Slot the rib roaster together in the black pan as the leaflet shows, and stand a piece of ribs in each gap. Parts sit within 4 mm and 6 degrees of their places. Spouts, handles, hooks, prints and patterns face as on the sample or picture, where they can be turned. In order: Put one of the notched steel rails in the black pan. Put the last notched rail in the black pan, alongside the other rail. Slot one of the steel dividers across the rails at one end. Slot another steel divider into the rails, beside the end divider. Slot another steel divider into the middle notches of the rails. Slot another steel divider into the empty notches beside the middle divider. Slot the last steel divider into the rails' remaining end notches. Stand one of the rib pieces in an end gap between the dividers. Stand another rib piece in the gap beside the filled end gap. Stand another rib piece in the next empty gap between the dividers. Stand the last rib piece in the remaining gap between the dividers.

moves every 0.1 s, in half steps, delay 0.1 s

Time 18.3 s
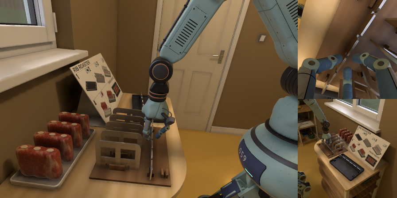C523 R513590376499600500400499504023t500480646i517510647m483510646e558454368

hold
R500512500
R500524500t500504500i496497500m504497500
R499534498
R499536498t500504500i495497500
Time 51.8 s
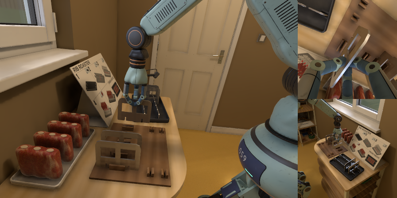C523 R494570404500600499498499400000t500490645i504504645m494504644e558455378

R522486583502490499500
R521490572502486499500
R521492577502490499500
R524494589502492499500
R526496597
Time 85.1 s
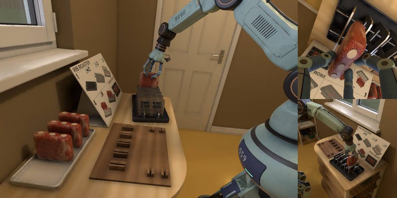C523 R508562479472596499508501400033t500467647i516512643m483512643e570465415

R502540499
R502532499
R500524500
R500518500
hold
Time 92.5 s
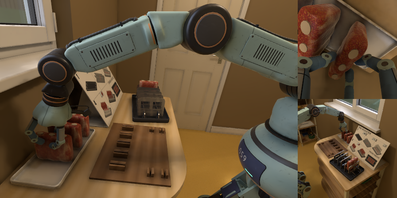C523 R432585353472596507492505400033t500468646i516514643m485514643e531497354

R511418504m505491497
R519406511502498499500
R531406518
R546420533500498500500
R556436550500496500500
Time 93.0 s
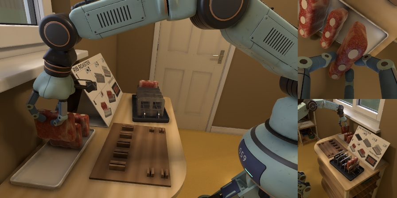C523 R436564355472596507493506400033t500468646i515514643m485514643e537481355

R564454564501496497500
R563472572
R562480579502496499500i495491497m504490497
R560486584502496499500
R559490587502496499500
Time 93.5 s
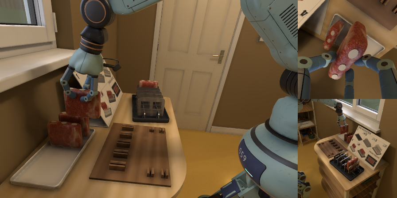C523 R453553373472596507497506400033t500468646i515514643m485514643e551461364

R556494586
R554496585501496497500
R553498588503494496500
R553498588504492498500
R553498588504490498500
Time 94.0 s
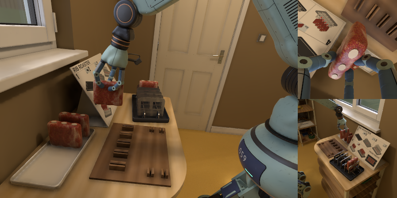C523 R468551397472596506501507400033t500468646i515513643m484514643e560452373

R552498586504492498500
R553498588
R551498589502498499500t500516495m504489496
R551498589
R551498589
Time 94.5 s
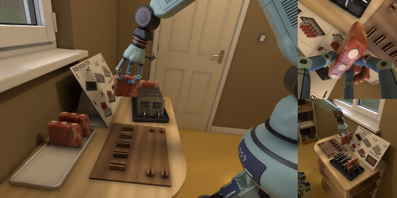C523 R483552421472596506507509401033t500468646i515513643m484514643e567449382

R552500586
R552500586502498499500
R553500588i497491496
R554500589
R551502589
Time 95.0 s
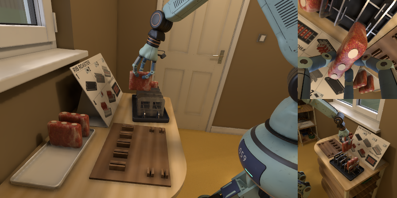C523 R497552445472596506508509401032t500468647i515513643m484513643e572449392

R547504581
R540504567502498499500
R528506546
R515506526
R506504508i497491498m503489497
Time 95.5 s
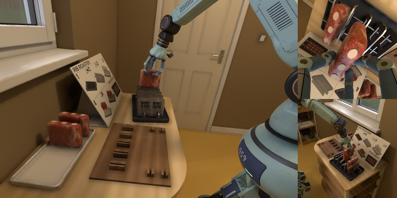C523 R509553465472596506509509401032t500468647i515513643m484513643e574452401

hold
hold
R500498500
R500500500
R497508499502502499500
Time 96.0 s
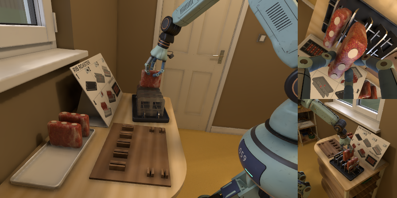C523 R510554466473596507509510401033t500468647i515513643m484513643e574453402

R496518497503502501500
R497532499
R500542500
R500550500i498490497
R500550500
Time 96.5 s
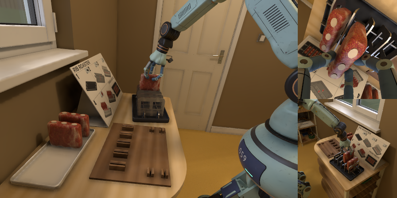C523 R509561466472596508508511401033t500468647i515513644m484513643e572455404

R501542497
R502534499
R502528499
R500518500
R500508500
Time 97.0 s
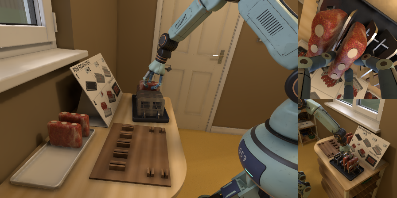C523 R509573466472596508508511401032t500467647i515512644m484513643e569460407

hold
hold
R500502500t500509498i499496499m502495499
Rt500501500i500500501m501500500
Rt500498500i502501500m498501500
Rt500498499i503501500m497501500
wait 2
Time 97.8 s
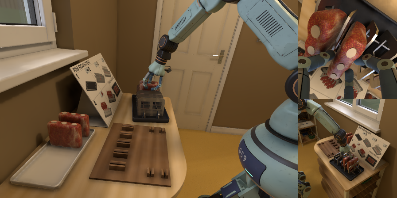C523 R509574466472596508508511401037t500464647i517514643m483514643e569460407

R500490500
R500474500t500501500
R500462500
R500458500
R494468492t500496500i510505502m490504502
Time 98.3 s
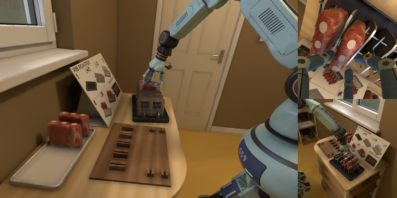C523 R509568466472596508508511401039t500464647i518514644m481514643e570458406

R484482477t500498500i512505502m488505502
R470492457500502500500t500498500i512504502m488504502
R453498437i508502501
R440500420m496501501
R436502413499502498500
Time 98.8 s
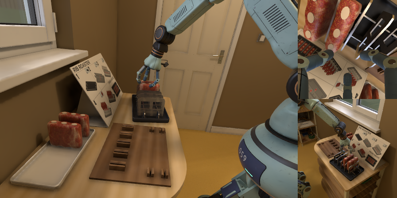C523 R501565455472596509507511401057t500462647i531518646m469518646e569455400

R436502411i501500501
R436504413498502501500
R436504411498502501500
R436506411498502501500
R435506414498504501500
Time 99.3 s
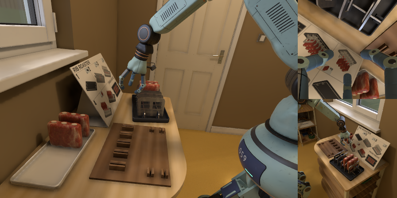C523 R483566431473596509505510401059t500462647i532519647m468519646e562456389

R436504416497508499500
R436506416496510497500
R434508417497512499500
R436510420497510499500
R435510419497508499500
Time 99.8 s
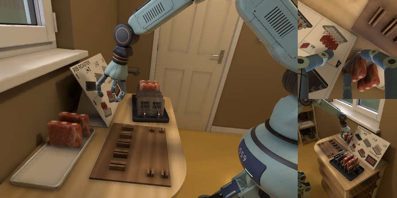C523 R465567408476597509497508400059t500462647i532519647m468519646e552462380

R432510418
R431510416500502500500
R431512416
R432514418498502501500
R436514420
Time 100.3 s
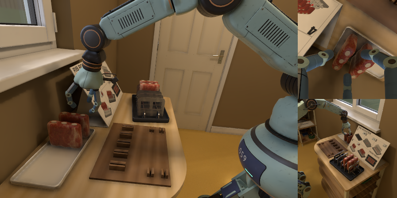C523 R446571385477597509494508401059t500462647i532519647m468519646e541475370

R442514428
R454514445501500502500
R474516466
R487512484
hold
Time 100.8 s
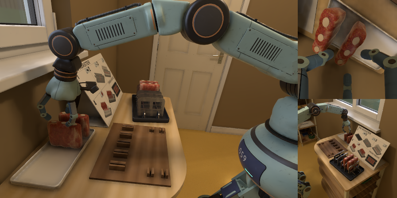C523 R434575370477597509493508401059t500462647i532519647m468519646e532493362

hold
hold
R500514500
R500526500
R500536500
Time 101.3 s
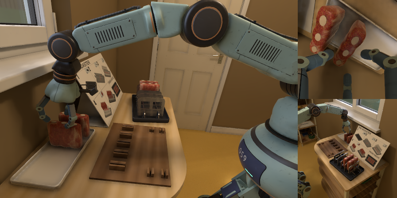C523 R433577370477597509493508401059t500462647i532519647m468519646e532494362

R500536500
R500534500
R500528500
R500518500
hold
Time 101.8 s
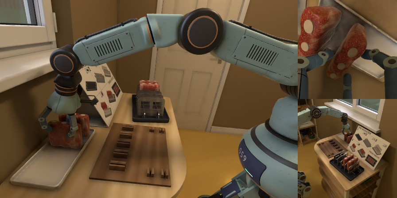C523 R433586370477597509493508401059t500462647i532519647m468519646e531499362

hold
Rt500506500i494497500m505497500
Rt500512500i490494500m510494500
Rt500501500i498499499m501499500
Rt500503498i494496497m505497498
Rt500508496i490493495m509494496
